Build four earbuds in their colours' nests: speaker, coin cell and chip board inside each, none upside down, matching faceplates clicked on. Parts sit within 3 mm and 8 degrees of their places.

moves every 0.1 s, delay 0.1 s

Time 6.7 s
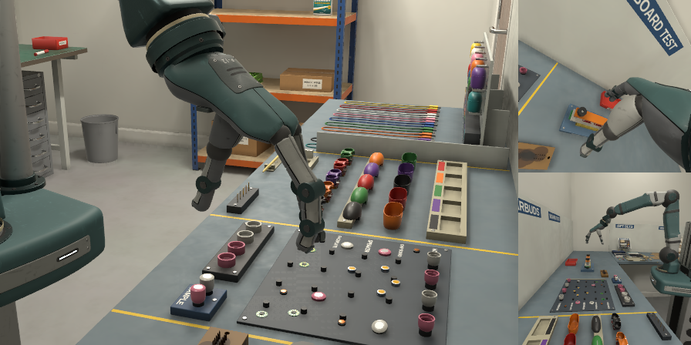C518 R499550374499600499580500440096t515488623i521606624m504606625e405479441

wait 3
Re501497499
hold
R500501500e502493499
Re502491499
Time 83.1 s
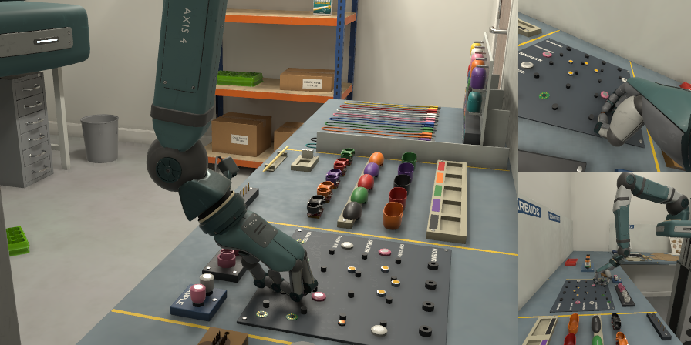C518 R509605436516595526585500447000t518535606i519555608m506543571e479468434

R500499500
R500494500
R499487501
R496480506500499500500
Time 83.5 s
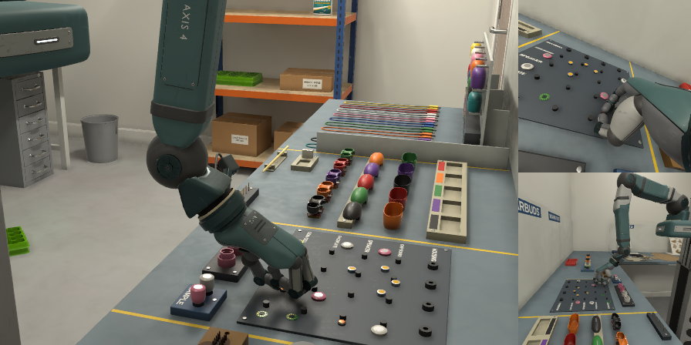C518 R509604436516595526585500447000t517535606i519555608m506543568e479467434

R492476514500497500500
R484482528500493500500
R477491539500490500500
R474497544500489500500
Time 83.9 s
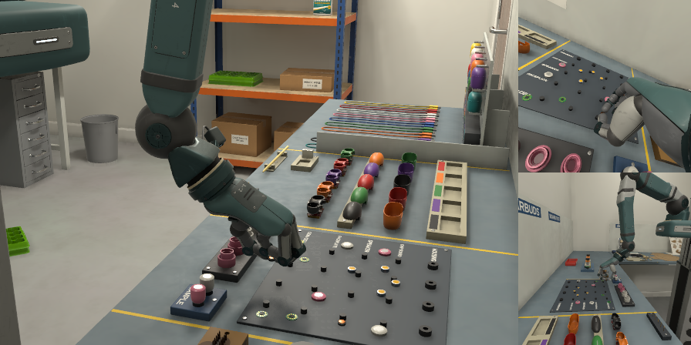C518 R504596444514595527588500453000t517535606i519555608m506543568e477459438

R475500543500488500500
R479502536500490500500
R484504527501492500500
R491506517
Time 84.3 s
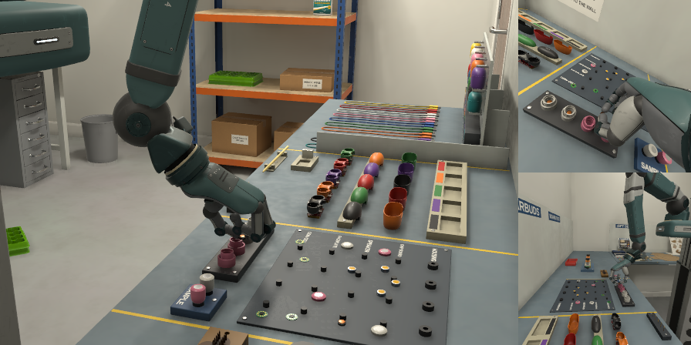C518 R494596460510595529594500467000t517535606i519555608m506543568e478460451

R496507509501498500500t500502500
R499504504
hold
hold
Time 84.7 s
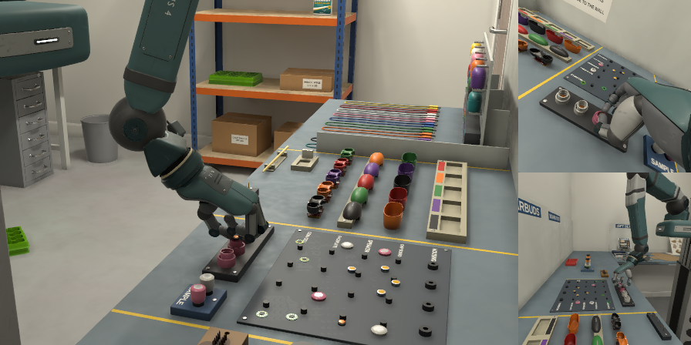C518 R493598463509595530595500470000t517534607i519554608m506543568e478463455

hold
Rt500501499i500499499
Rt500500499i500499500
Rt500498500i500502500
Rt500495500i499505500
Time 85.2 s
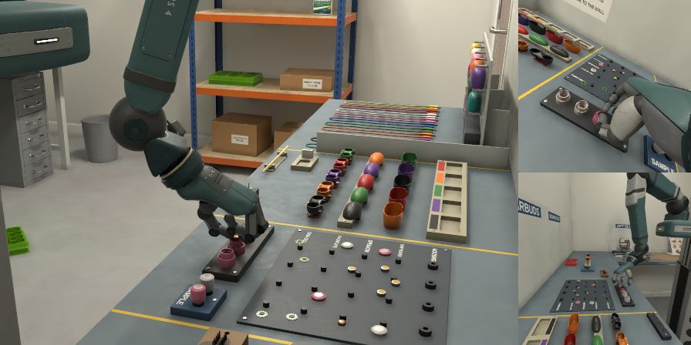C518 R493598464509595530595500470000t517534607i519554608m506543568e478463455

Rt500494502i499509500m500500502
Rt500498500
Rm500500504
Rm500499503
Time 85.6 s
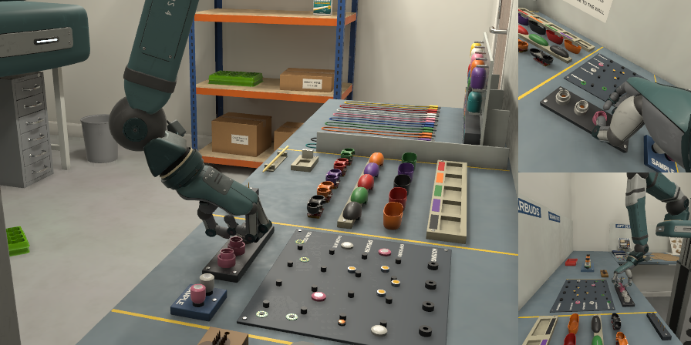C518 R493598464509595530595500470009t517529607i518563608m506543570e478463455

R500497498m500500503
R500492496500501500500
R500490496m500501502
hold
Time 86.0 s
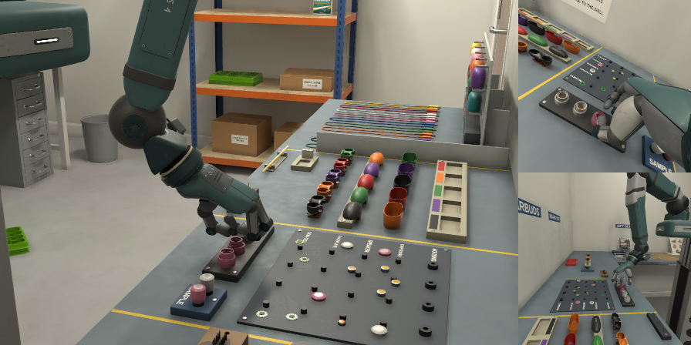C518 R493596463510595530595500469008t517530607i518564608m506543573e477460454

hold
hold
R503500495500501500500
R507500489500503500500
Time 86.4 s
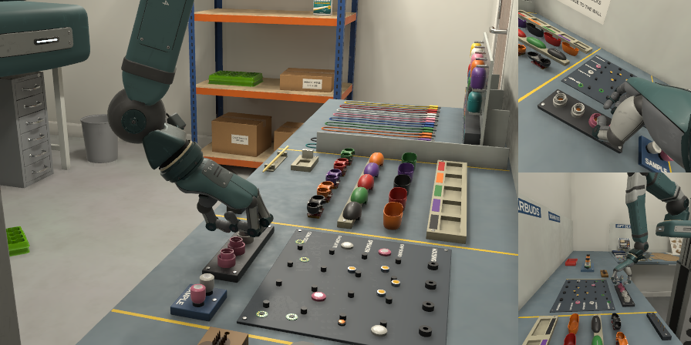C518 R493595462510595529595500469009t517530607i518564608m506544574e477460454

R514500482498503501500
R519499475496502501500
R523499469492499502500
R525499466489494504500
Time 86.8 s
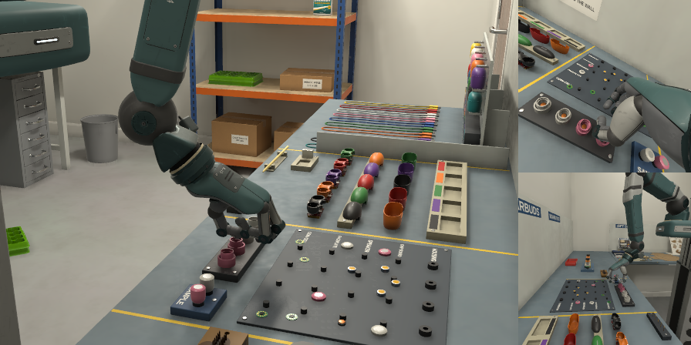C518 R498595455510596526594500465009t517530607i518564608m506544574e477458448

R525498468487490504500
R523498471487489503500
R520499473487488503500
R519499474487488502500
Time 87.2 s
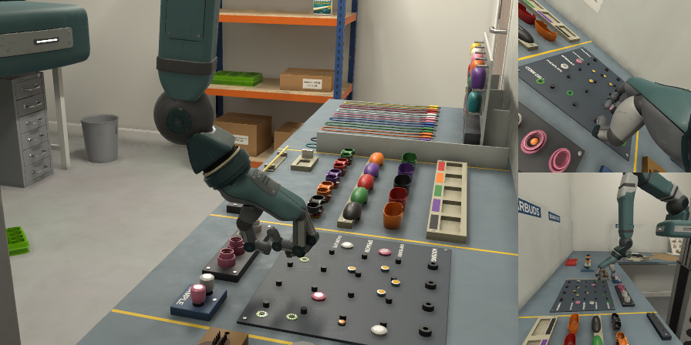C518 R508595442503599510597500477009t517530607i518564608m506544574e475455440

R518499475487487501500
R519499475487487501500
R521499472487488501500
R523501470488489500500
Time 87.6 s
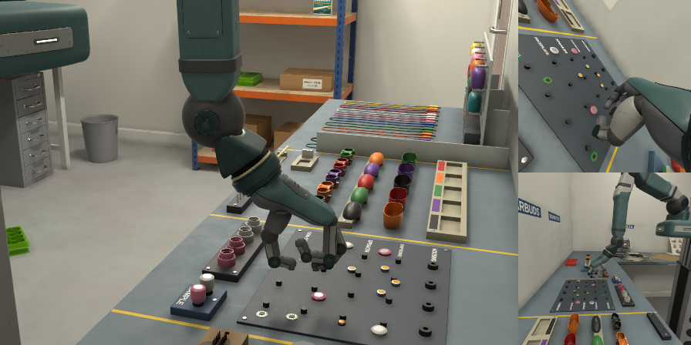C518 R516594431500600491600500496009t517530607i518564608m506544574e475454435

R522506471490493499500
R519511474493496499500
R512514483
R505514492
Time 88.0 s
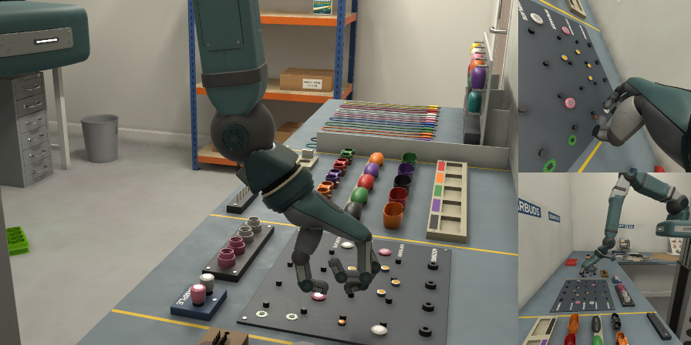C518 R525597418502597477600500507009t517530607i518564608m506544574e475459430

R500509498
hold
hold
hold
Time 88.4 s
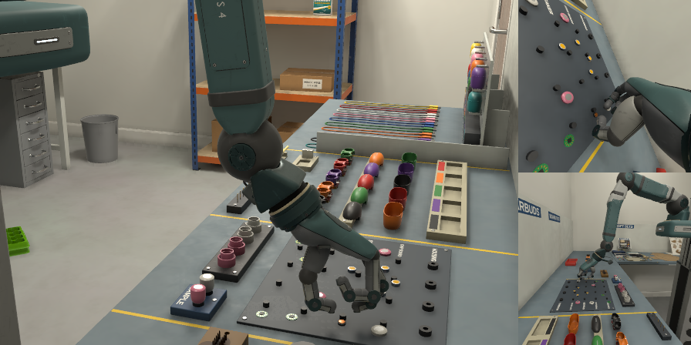C518 R526601416502597476600500507009t517530607i518564608m506544574e476463428

R501505500
R501510500
R500511500
R500508500
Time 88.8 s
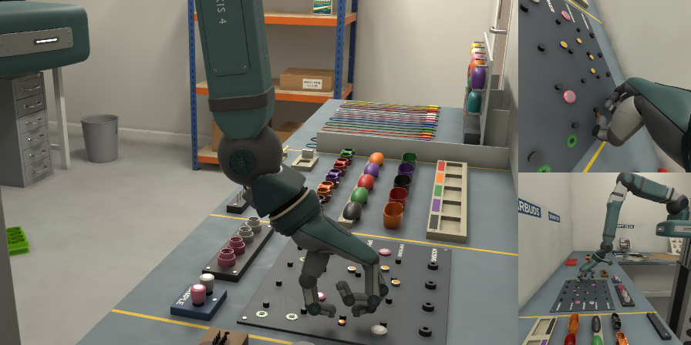C518 R527603416502597476600500507009t517530607i518564608m506544574e477465428

R500504500
hold
Rt500505500i500495500
hold
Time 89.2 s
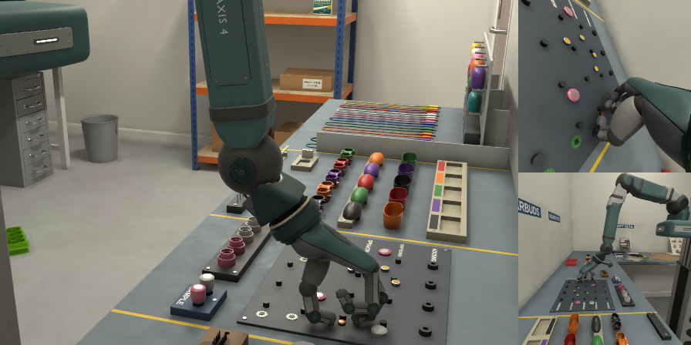C518 R527605416502597476600500507008t517530607i518563608m506544574e477467428

Ri501495500
Rt500502500i501495500
Ri501495500
Rt500502500i500495500
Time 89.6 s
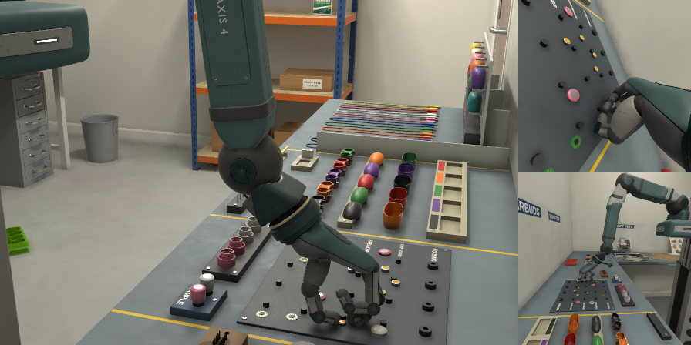C518 R527605416502597476600500507000t517535607i519557608m506544574e477467428

Rt500502500i500497500
Rt500500499i500499499m500500499
Rt501501498i501498498m500500497
hold
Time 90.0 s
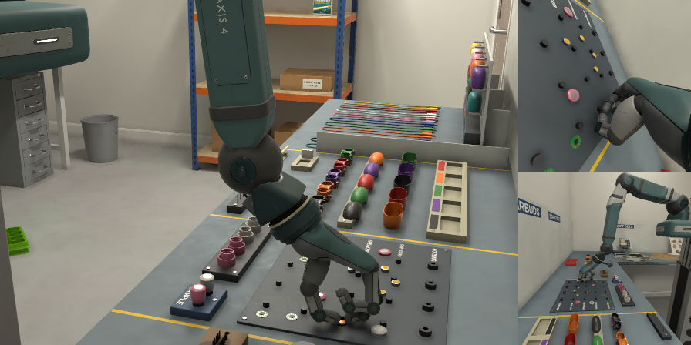C518 R527605416502597476600500507000t517535607i519555608m506544574e477467428

Rt501504498i501496498m500500497
Ri500496499m500500497
Rm500500497
R500499500t500503499m500500497
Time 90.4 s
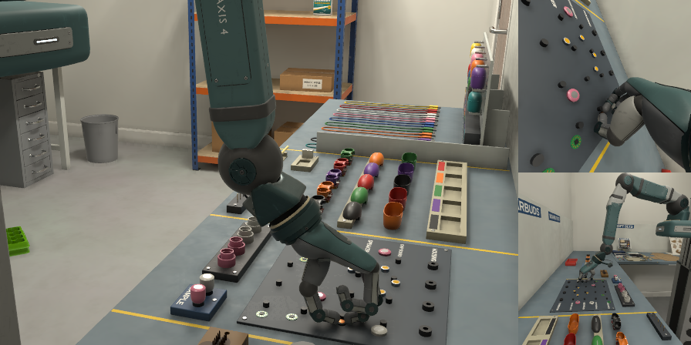C518 R527605416502597476600500507000t518535606i519554608m506544570e477467428

R500495500
R499488500
R496480503
R490476509500499500500
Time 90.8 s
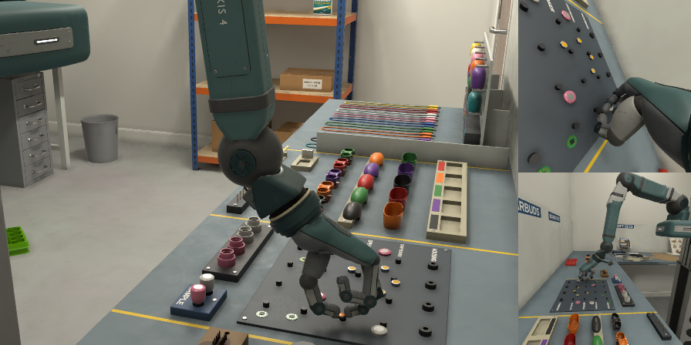C518 R526601417502597476600500507000t518534607i519554608m507544567e477465428

R479481520500497500500
R469490530500494500500
R464497535500493501500
R463499537500493501500
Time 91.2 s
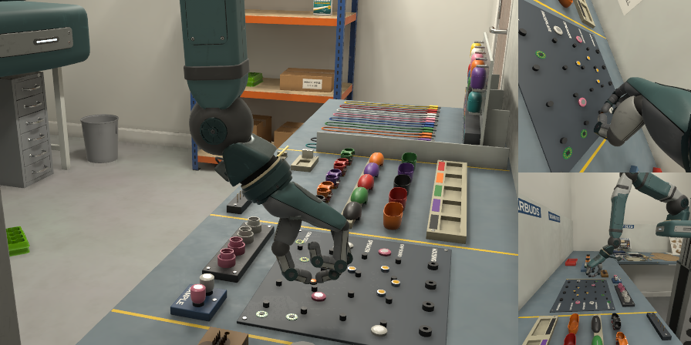C518 R517595426504597476599500513000t518534607i519554608m507544567e475456433

R463501537500492500500
R463501537500491500500
R464501536500491501500
R467501534501491500500
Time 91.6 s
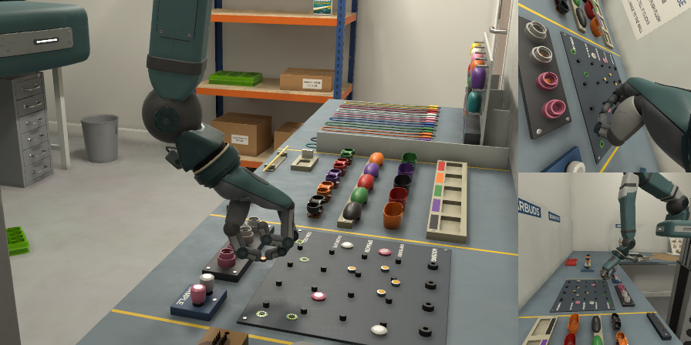C518 R501595441506597476597500525000t518534607i519554608m507544567e476455442

R473503528501493500500
R480505520500494500500
R489507512
R496507506
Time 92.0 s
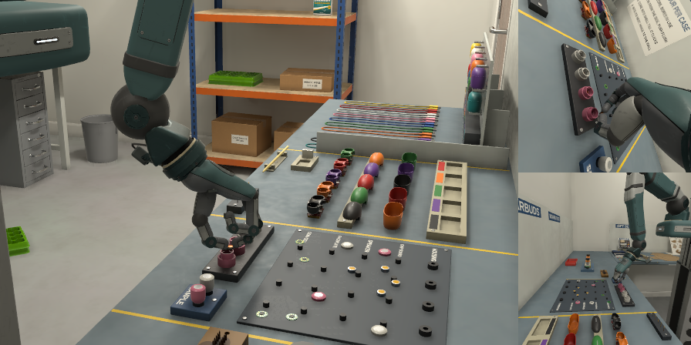C518 R491596452509597477594500535000t518534607i519554608m507544567e477458451

R499504503501500501500
R500501501
R500500500500500500500
hold
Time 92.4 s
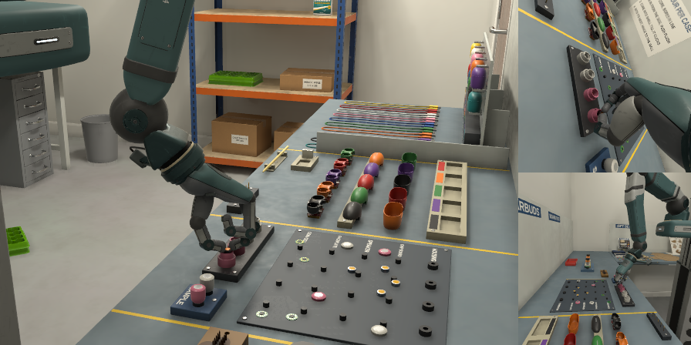C518 R490598453508597477594500535000t518534607i519554608m507544567e477459452

hold
hold
R500500501
hold
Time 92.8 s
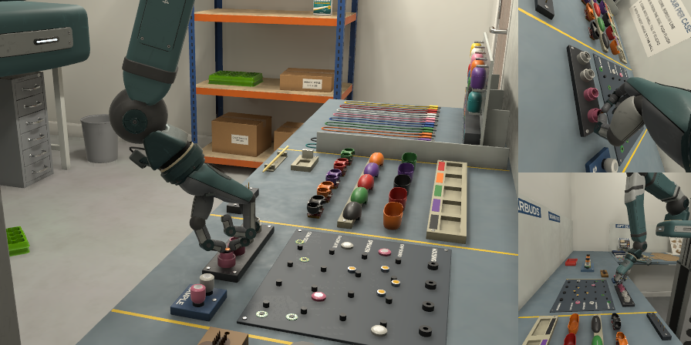C518 R490598453509597477594500535000t518534607i519554608m507544567e477459452

hold
hold
Rt500502499i500498499
Rt500499500i500499500
Rt500498500i500502500
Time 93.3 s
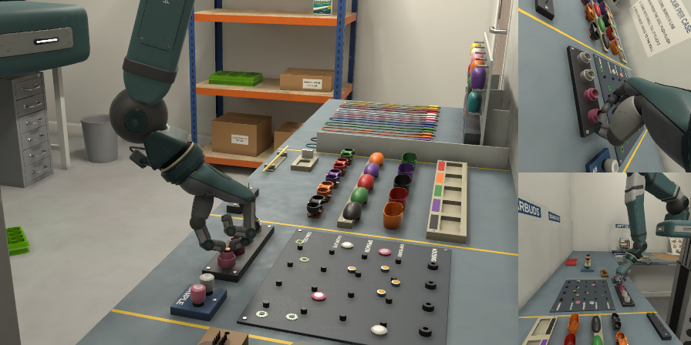C518 R490598453509597478594500535000t518534607i519554608m507544567e477459452

Rt500496500i499505500
Rt500494501i499510499m500500502
Rt500498500i499508500m500499503
Rm500499504
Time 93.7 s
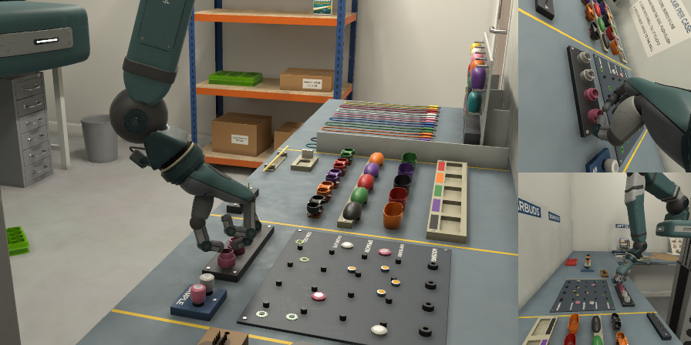C518 R490598453509597478594500535006t518530607i518559608m507544568e477459452

Rm500500504
R499498499502503501500m500501504
R500495497505508502500
R500493496508512502500
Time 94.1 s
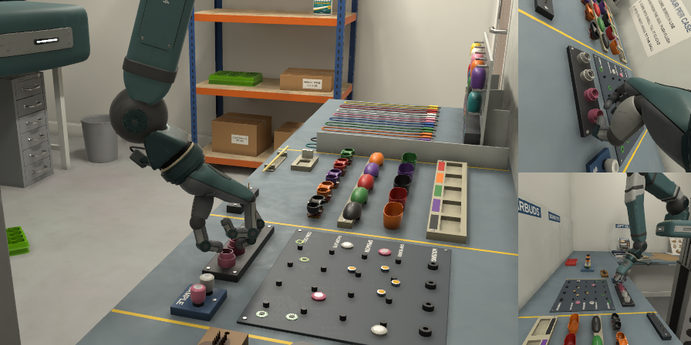C518 R490597453508597478594500534008t518530607i518564608m507543573e477459452

R500493496509514502500
R500495497507511502500
R500497498
R500499499501502500500
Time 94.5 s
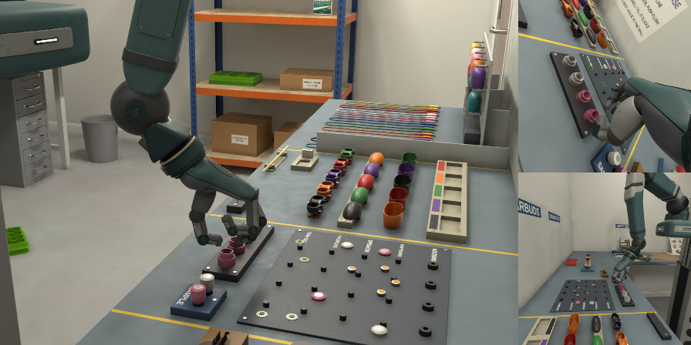C518 R490595452502599489599500517009t518530607i518564608m507544574e476455449

hold
R500500500500500500500
R503500500t500499500
R509500500
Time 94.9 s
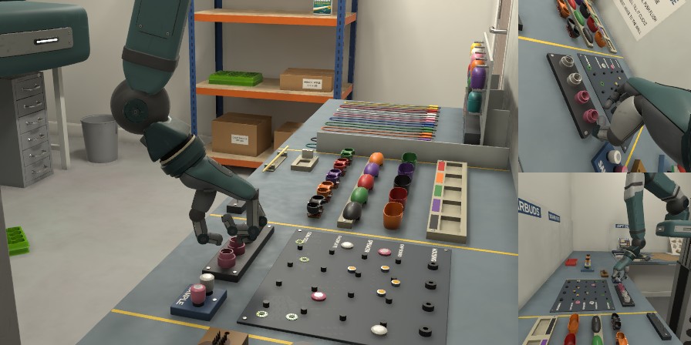C518 R490595452502599490599500515009t518530607i518564608m507544574e476455449

R519500500500501500500
R530500499501502500500
R540499499504505500500
R549499499506509500500
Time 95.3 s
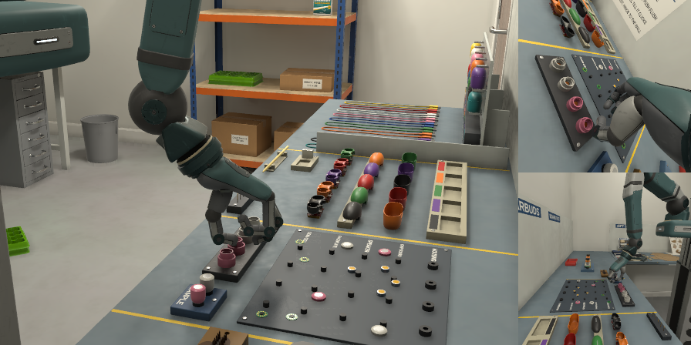C518 R498595452501600490599500514009t518529607i518564608m507544574e476454449

R554499499508512501500
R555500498510514500500
R555499498510514499500
R555500498509513499500
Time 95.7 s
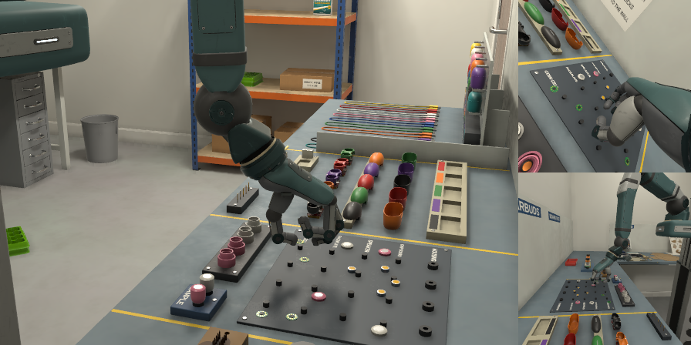C518 R520595452500600502600500498009t518529607i518564608m507544574e476455448

R551502499508511499500
R543508499505507499500
R531512499503504499500
R516515499
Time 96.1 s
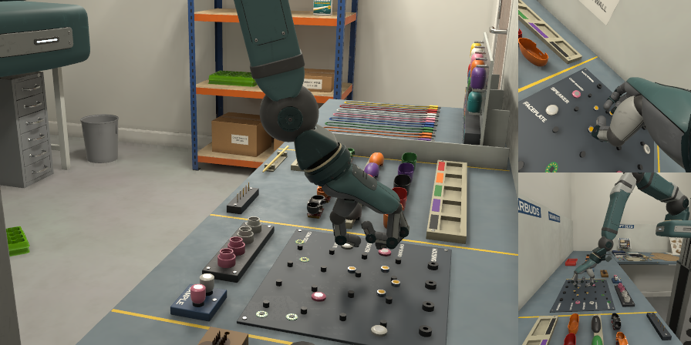C518 R541596452501599513598501482009t518529607i518564608m507544574e479462447

R505512500
R500506500
hold
hold
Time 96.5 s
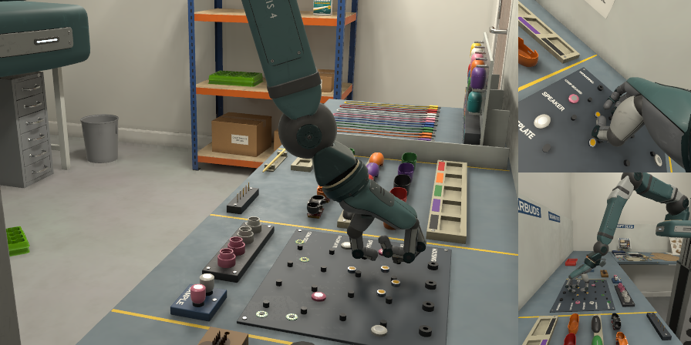C518 R545601452502599514598501480009t518529607i518564608m507544574e480468447

R501503501
R503507502
R503508502
R501507501
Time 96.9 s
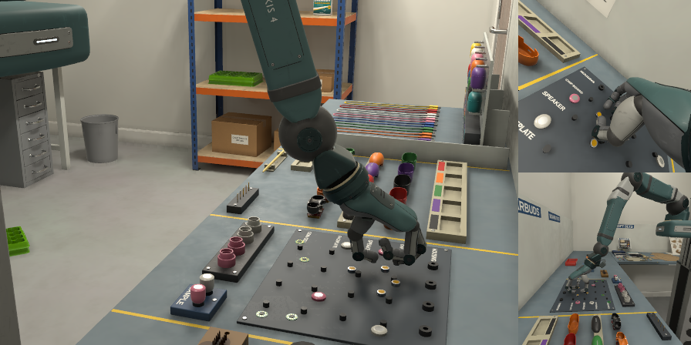C518 R546602452502599514598500481009t518529607i518564608m507544574e480470447

R500505501
R500503500
R500501500
hold
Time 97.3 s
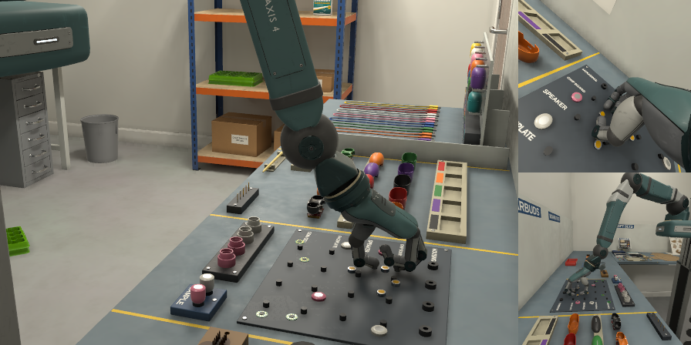C518 R546605452502599514598500481009t518529607i518564608m507544574e481472447

Rt500505500i501494500
hold
Ri501494500
Rt500502500i500494500
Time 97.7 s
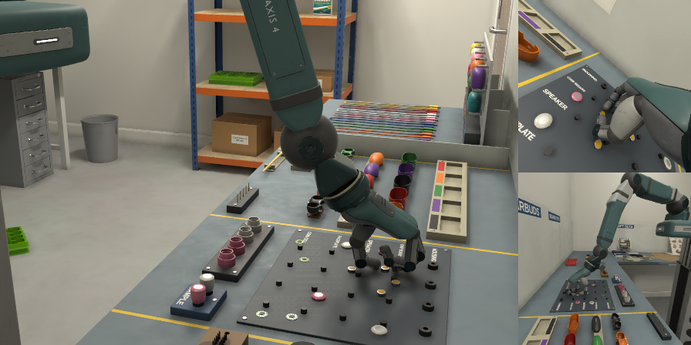C518 R546605452502599514598500481004t518533607i518560608m507544574e481472447

Rt500502500i500494500
Rt500498499i500499499
Rt501501498i501498498m500500499
R500501500t501502497i501497497m500500497
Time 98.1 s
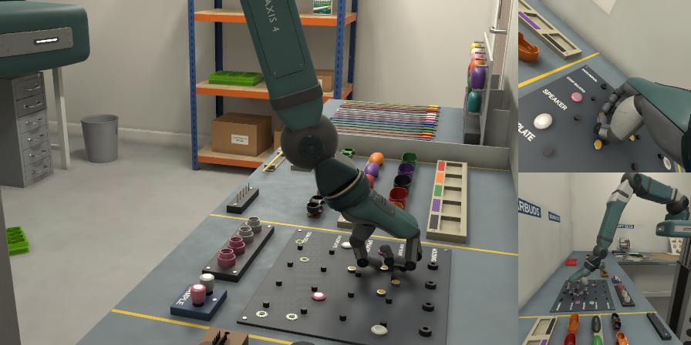C518 R546604452502599514598500481001t517533607i519555609m507544574e481472447

Rt501504498i501495498
Rt500504498m500500497
Rt500505498i501494497m500500497
Rm500500497
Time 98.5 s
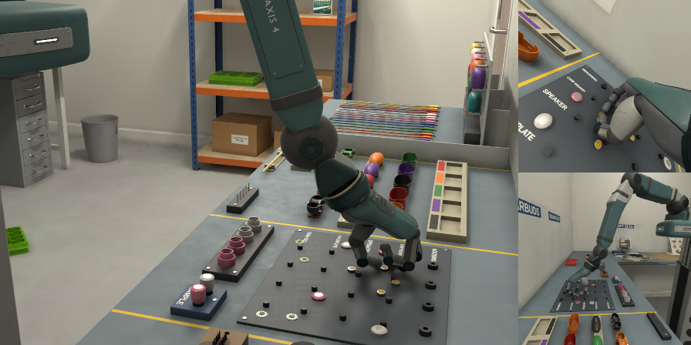C518 R546605452502599514598500481001t518534606i519555608m507544571e481472447

Rm500500497
R500500500
R500494500t500505497m500500497
R499487500
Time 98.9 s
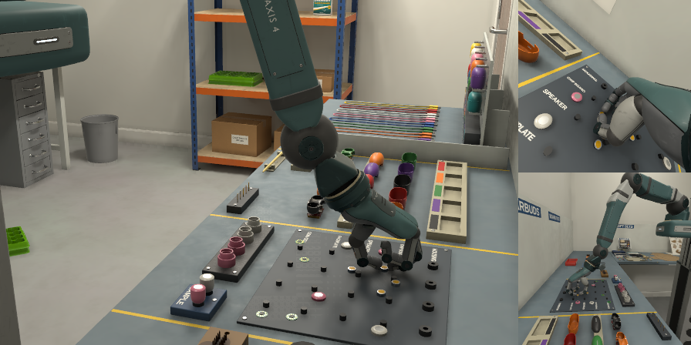C518 R546605452502599514598500481001t518534607i519555608m507544567e481472447

R493479504500499499500m500500497
R485476509500498500500
R472482518500496500500
R461491526500494500500m500501499
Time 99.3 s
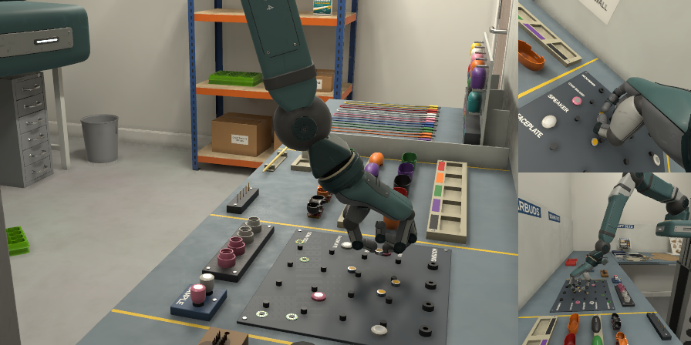C518 R543597454503599514598500482001t518534607i519555608m507544564e479464448

R455498530500493500500
R454500530500493501500
R453500531500492501500
R453501531500492500500
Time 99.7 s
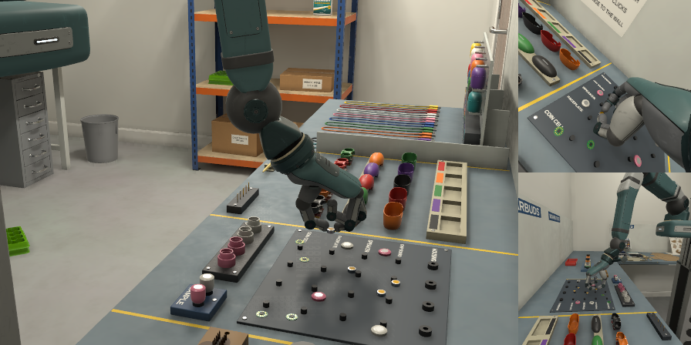C518 R526595465502599514600500491001t518534607i519555608m507545563e476457455

R455501531500491500500
R458501529500491501500
R465503524500493501500
R474505519501495500500
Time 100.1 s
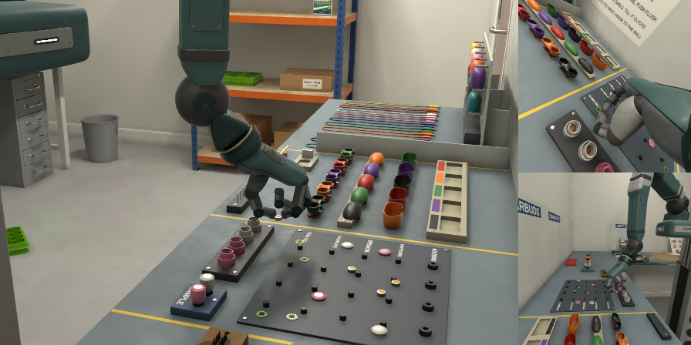C518 R507595477500599513600500504001t518534607i519555608m507545563e474455465

R485507512501497500500
R493508506500498500500
hold
R499502501
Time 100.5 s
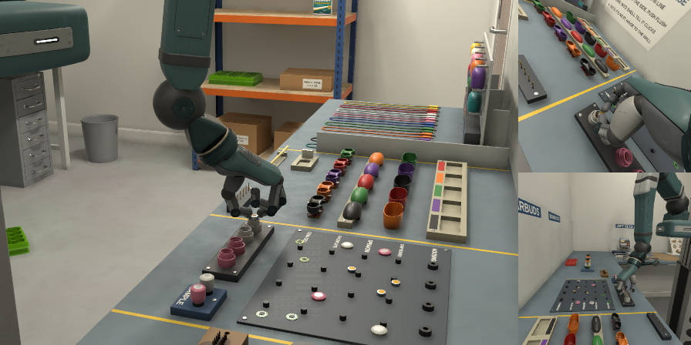C518 R499597483499599514600500509001t518534607i519555608m507545563e474458470

hold
hold
R501500500
R501499500
hold
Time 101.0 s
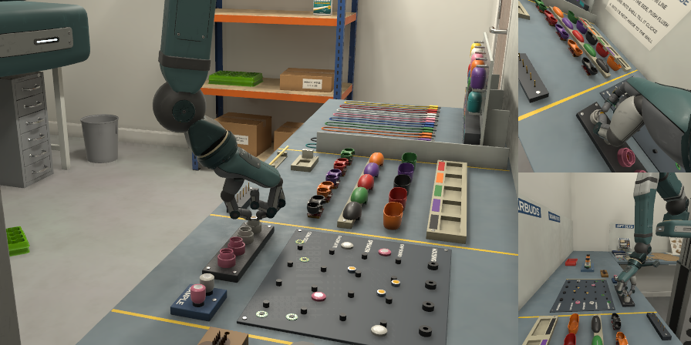C518 R499598483499599514600500510001t518534607i519555608m507545563e474458470

hold
hold
Rt500503498i500497498
R500500500t501500500i500499500
Rt500498500i500502500
